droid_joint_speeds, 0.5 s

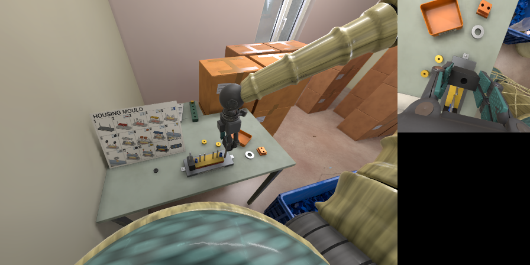R joints 153 42 27 139 110 59 -27, 486 -243 158, 0 -12 -99, -100 -5 0, 55. Torso joints 574. Base. Head -13 46. Camera 129 -19 624, 68 -16 -72, -23 -97 0

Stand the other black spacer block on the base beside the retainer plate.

[-0.03, -0.01, -0.01, 0.01, -0.03, -0.03, 0.02, 0.58, 0.000, 0.000, 0.000, 0.000, 0.00, 0.00]
